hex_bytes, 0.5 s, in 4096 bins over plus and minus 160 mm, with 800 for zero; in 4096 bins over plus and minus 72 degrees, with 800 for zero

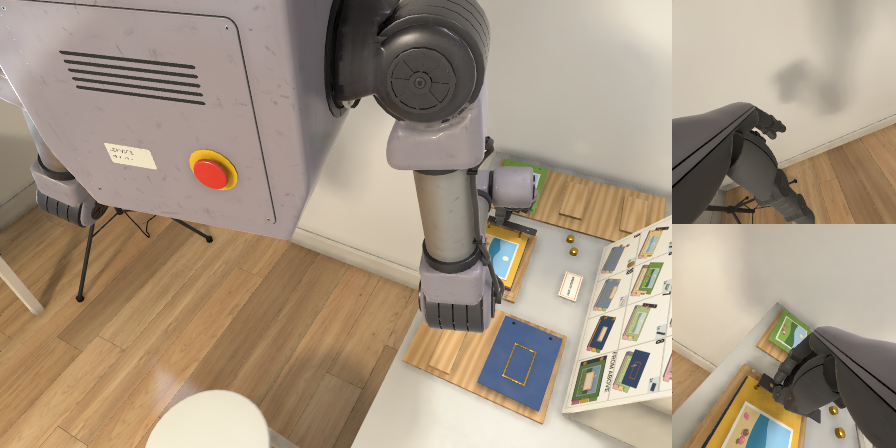R 325 821 777, 1 100 4, 47 -3 88, 3, tips 15 39 123, 21 56 124, 5 59 125, -12 42 56, -28 39 51. L -383 726 1026, 0 100 0, -28 0 -96, 96, tips 15 12 123, 26 -105 124, 5 -106 125, -16 -106 122, -40 -102 103. Base. Camera 1619, -4 73 69, 100 5 0

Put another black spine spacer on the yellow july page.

8897F683A7F3806801FFF800800800800800800800800800800800800800800800800800800800800800000800800800800800800800800800800800800800800800800800800
